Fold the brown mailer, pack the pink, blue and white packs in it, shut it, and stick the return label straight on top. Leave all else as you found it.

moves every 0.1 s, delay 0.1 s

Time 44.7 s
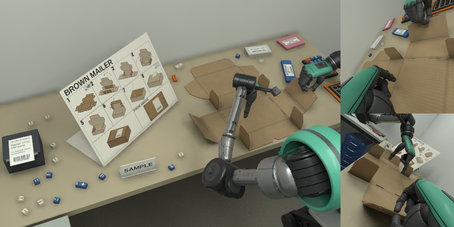C545 R627762544467593486409465478000t516532609i520546605m506543567r491540559l479540554e710723492 L573757522501600501465501406062t515506624i515401625m506457574r490460566l479461560e534736423

L503521501500499500500
Rm500501498l500501499 L499521500
Rr499501499l500501499 L500519500
L500515500
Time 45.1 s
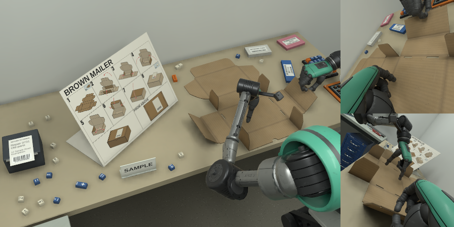C545 R627762544467593486409465478000t516533608i520547605m506544563r490541557l478541552e710723492 L574766522501600501466501406062t515506624i515401625m506457574r490460566l479461560e537738422

L500513500
Rm500501499r500502499 L499511500
L500512500
L499516499
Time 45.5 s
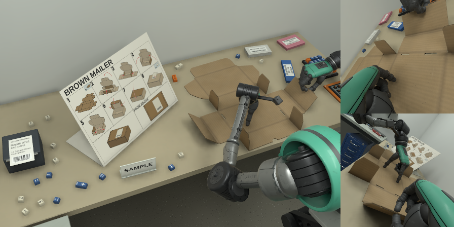C545 R627762544467593486409465478000t516533608i520547605m506545563r490543556l478541551e710723492 L574769523501600501466501406064t514508624i515401625m506457574r490460566l479461560e538739422

L499518498t501497501
L498518498i501499500
Lt502495501
Lt502494501
hold
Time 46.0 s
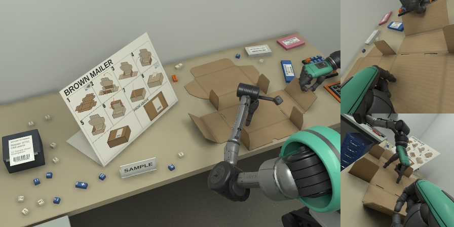C545 R627762544467593486409465478000t516533608i520547605m506545562r490543556l478541551e710723492 L575769523501600501466501406065t514509623i514401626m506457574r490460566l479461560e538739422

R497498500500500497500 Lt502493502
R492491500501499493500 Lt502492502i501499499
R485482498504499489500 Li502498499
R479475495506500485500e496482514 Lt503491502
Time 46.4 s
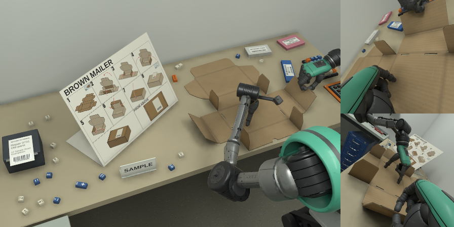C545 R626759544473595486408470476000t516533608i520547606m506545562r490543556l478541551e709722493 L575769523501600501466501406065t514509624i514401625m506457574r490460566l479461560e538739422

R474473493508500482500
R470474490508500482500 Lt503490502
R470479490507500484500t504519484i505479479 Lt503490502i502500501
R473487492506501487500i506478477 Lt503489502
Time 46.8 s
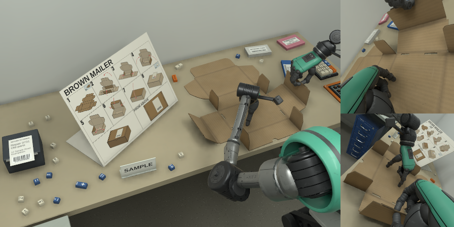C545 R615748539499600498404498474000t516534608i520547607m506545562r490543556l478541551e703715501 L574769523500600501466501406065t515508624i515400625m506457574r490460566l479461560e538739423

R476492493505501489500
R477494493504500490500 L499518498t503489502
R476496493504500490500 Lt503488502
R476499492504501491500 Li501501500
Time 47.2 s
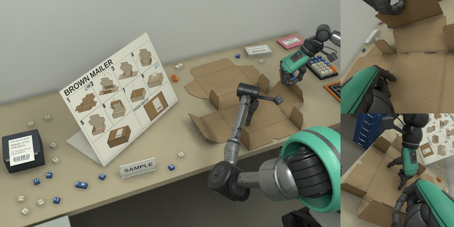C545 R607745535515599506405516474000t516534608i520548607m506545562r490543556l478541551e693712505 L574769523500600501466501406064t515508624i515400625m506457574r490460566l479461560e538739423

R475501492504501491500
R476503492504500491500t505519486i506479479 Lt503487502
R488503498501500497500t503510495i503488490
R508502507497500507500t500499500i500499500 Lt504487503i501502501
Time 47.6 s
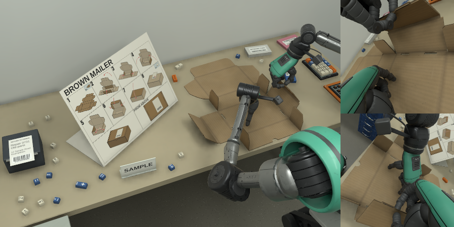C545 R600744532525596511407527475000t515534608i520548608m506545562r490543556l478541551e684710507 L574769523500600500466501406065t515507624i515399625m506457574r490460566l479461560e538739423

R525503515494501513500i500501500 Lt504486503i501503501
R532504517493501515500t500498500
R532504517494500514500t500498499i500502500
R529504516495500511500t500497500i500503501 Li501503501
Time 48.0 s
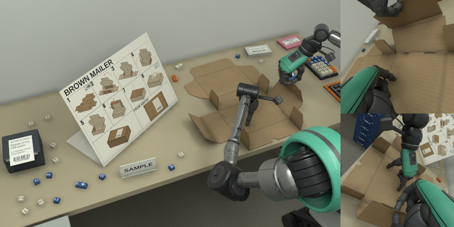C545 R611745537507600503404508474001t516531608i520549608m506545562r490543556l478541551e698713503 L574769523500600501466501406064t515508624i515400625m506457574r490460566l479461560e538739423

R521503513496500507500t501494499i499512500m500500502r500499502l500499503 Lt504485502i501503501
Rt501491500i498517500m500499506r500498506 Li501504501
R501502503t501492499i498515499r500499504l501497504
Rm500500506l501499505 Lt504484502
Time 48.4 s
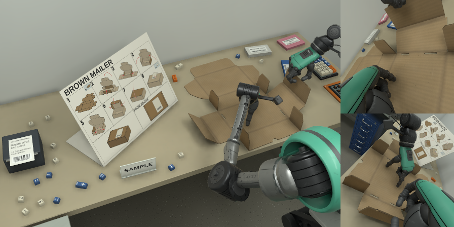C545 R616746540501600500404500474018t516522608i518566608m506544567r490541560l478540555e703714501 L574769523500600501466501406064t515507624i515399625m506457574r490460566l479461560e538739423

Rt500499499m500500506r500498504
Rm500499505 Li500505501
Rl500500502 Lt503484503
R499502504r500500502
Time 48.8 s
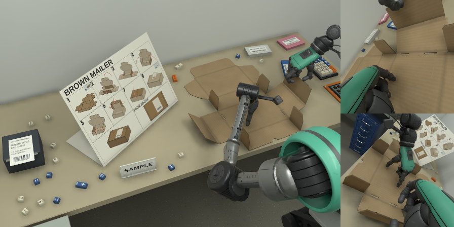C545 R616746540501600500403501474020t517521607i517569608m506543574r490539564l479539559e703714501 L574769523500600501466501406064t515507624i515399625m506457574r490460566l479461560e538739423

Li501506502
R498502503r500501501 Lt504483503
hold
R499502502 Lt503486502i501505501
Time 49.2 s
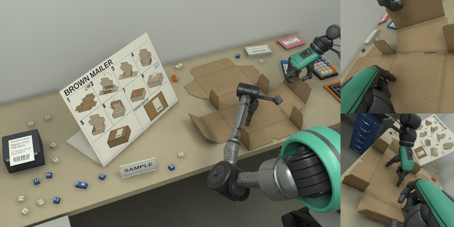C545 R616746540501600499403501474020t517521607i517569608m506543574r490540566l479539560e702714501 L574769523500600500466501406064t515507624i515400625m506457574r490460566l479461560e538739423

R500501502 Lt501489502i500508502r500500499l500500499
R503493497t500500499e508494499 Lt501484503i501514503m500500497r500500497l500500497
R508482489500499501500 Lt501479503i501519503
R510485474500497501500t500501500 Lt501474503i501523503m500500497r500500497l501500497
R508499459500494500500t500502500 Lt502463502i502533501m500500497r500500497
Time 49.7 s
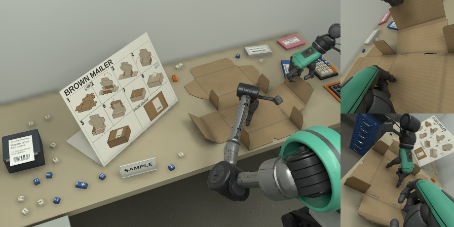C545 R618741537500600500404500473020t517521606i517569608m506543574r490540566l479539560e708712500 L575769523501600501466502406064t514508624i514403626m506456571r490460563l479461557e538739422

R499512451500493500500t501503500 Lm500500497r500500497l500500498
R490519452499494500500t501504500 Lm500500497r500500497l500500498
R485524457499495500500t500503500 Lt502474500i502518499m500500497r500500497l500500498
R485527464499495500500 Lt502481501i502510500m500500497l500499498
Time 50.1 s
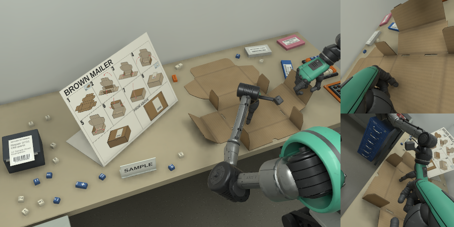C545 R618746516500600501406500465017t517524606i517569608m506543574r490540566l479539560e713714495 L575768523501600502466502406047t514498626i515417628m506456568r490460560l479461554e538739422

R489533477 Lt502487501i501504500m500500497r500499498l500499498
R494538491 Lt501492501i500499500m500500497
R498531500 Lt501496500i500494499m500499498l500499499
Lt501500500i500491499r499499499l500499499
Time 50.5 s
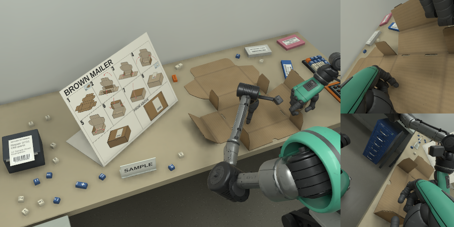C545 R614759507500600500408500461016t517526606i517569608m506543574r490540566l479539560e713719493 L575768523501600502466502406046t514498626i515418628m506456564r491460557l479459552e538739422

R499504503 Lt501501500i500489499m500499501r499498500l500499500
Ri500499500 Lt501503500i500488499m500500502l500500501
Rt500503500i500495500 Lt501503499i500491499m500501503r500500502l501501502
Lm500501504r500501503l501501503
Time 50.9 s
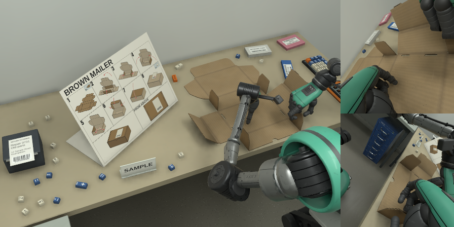C545 R614761508499600500408500461015t517526606i517569608m506543574r490540566l479539560e713719492 L575769523501600501466501406053t513500626i515408627m506455564r490458557l478458552e538739423

Rt501504500i501495500 Lt502499500i501500500
Ri501495500 Lt502500500i501500500m500500501
Ri500495500 Lt501502500i500499500
Rt500502500i500495500 Lt501502500m500500501r500500501
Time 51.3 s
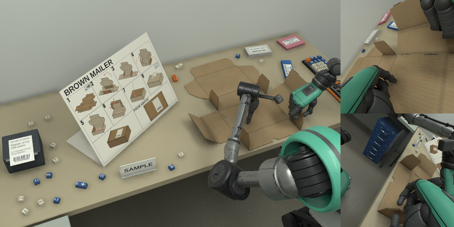C545 R614761508499600500408500461007t518530606i518561608m506543574r490540566l479539560e713719493 L575769523500600500466500406055t514500625i515405626m506456568r490459560l479460555e538739423

Rt500503500i501495500 Lt501503500i500498499m500500502l500501501
Rt500504500i501495500 Lr500500502l500501502
Rt500504500i501495500 Lm500500502
Rt500504500i500495500
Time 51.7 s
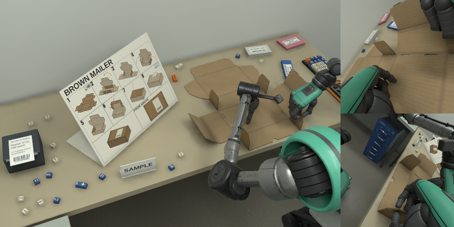C545 R614761508499600500408500461001t518534606i519555608m506543574r490540566l479539560e713719493 L575769523500600500466500406055t513500625i515404626m506456570r490459562l479460556e538739423

Rt500503500 Lr500500501
Rt500503500 Li500498500m500500501l500500501
R496497505t500504497i501494496l500500499 Lt501504499
R492493510t502514491i504485489m500500497r500500497l500500497 Lm500500501r500500501
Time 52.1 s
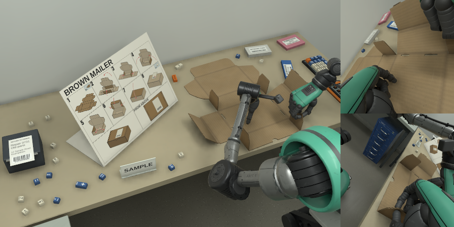C545 R614761508499600500408500461000t518537607i519552609m506543574r490540566l479539560e713719493 L575769523500600500466500406055t513500625i515404626m506456571r490459563l478461557e538739423

R489491516t503521484i505479482l501500497
R488491520t503522484i505479481m500500497r500500497 Lt502504500m500500501
R488493525t504524483i506477480m500500497r500500497l501501498 Ll501500501
R487496528m500500497l501500498e481498511
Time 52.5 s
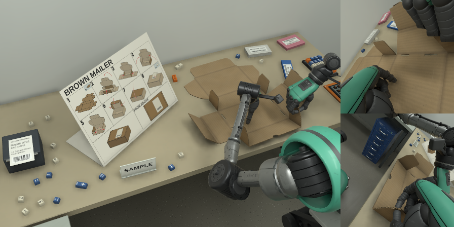C545 R611758513500600500408499461000t518538606i519551608m507543571r490540563l479539557e709720495 L575769523500600500466500406055t513500625i515403626m506456572r490459564l478460558e538739424

R487500528m500500497r500500497l500500498
R487505528m500500497r500500497l500500498 Lt502504499
R488509526 Lt502502499i501502500m500500499l500500499
R489512524m500500497r500501498l500501498 Lt502501500m500500498r500500498l500500498
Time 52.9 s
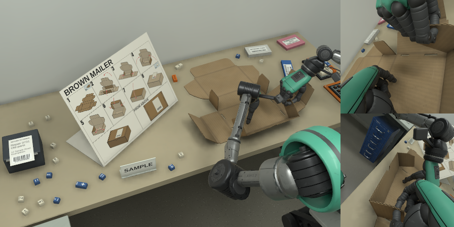C545 R606758524500600499408499461000t518538606i519551608m507543566r491540559l479540554e699720499 L575769523500600500466500406055t513500625i515403626m506456572r490459564l479461558e538738424

R490514522 Lt501502500i500501500
R490517520 Lt501503500
R492514515t503524482m500501499r499501499l500501499 Li500500501
Lr500500501
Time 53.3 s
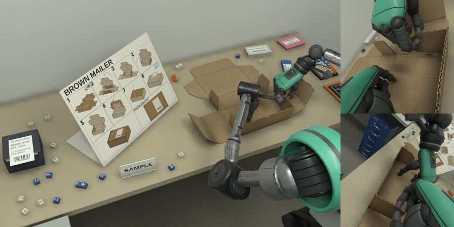C545 R603763531500600499408499461000t518537606i519551608m507544564r491541557l479541552e693721501 L575769523500600500466500406055t513500625i515403626m506456571r490459562l479461557e538738424

Lm500500501l500500501
Rm500501499r500501499 Lt502502500i501501500
R498501502500500500500 Lt502497501i501505501m500500499
Lt502492501i501511501m500500497r500500497l501499498
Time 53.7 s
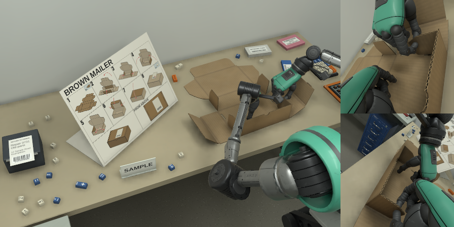C545 R602764532499600500408499461000t518538606i519551608m507545563r490542556l478541551e693721500 L575769523500600500466500406055t513500625i515403626m506456571r490459563l478461557e538738424

Lt502491501i501512502
Lm500500497l501499498
Lm500500497r500500497l500500498
Rt502513492i503487491 Lt502495501i500506501m500500497l500500498
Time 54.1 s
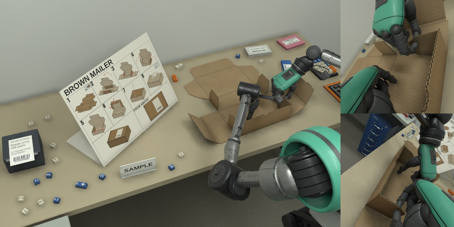C545 R602764531499600499408499461000t518538606i519551608m507545562r490542556l478541551e693721500 L575769523500600500466500406053t513499626i515407627m506456567r490459560l479459555e538739423

R498501504t501500500i500499500 Lt502497500i500503500m500500497r500499497l500500498
Rt500499500i500501500 Lt502498500i500502500m500499498l500499498
Rt500498500i500502500
Rt499498499i500502500 Lt502500500i501500500m500500501r500499500
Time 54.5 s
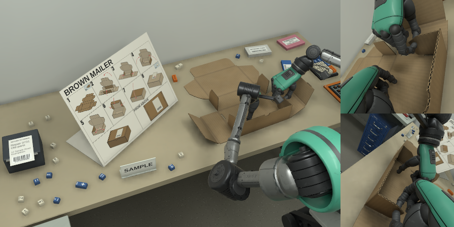C545 R602763532499600500408499461000t518536607i519552609m507545562r490542556l478541551e693721501 L575769523500600501466501406054t513500625i515406627m506456564r490458557l478459552e538739423

R499502502500500499500t500497500i500503501 Lt501501500i500499500m500500502r500500502l500501502
Rt500493500i499510500m500499505r500498503l500499503 Lt501502500i500498500m500500503r500500503
Rt499489500i498515499m500499506r500498506 Li500497499m500500504r500501503l501501503
Rm500500506r500500505l501497504 Lt502503500m500501504r500501503
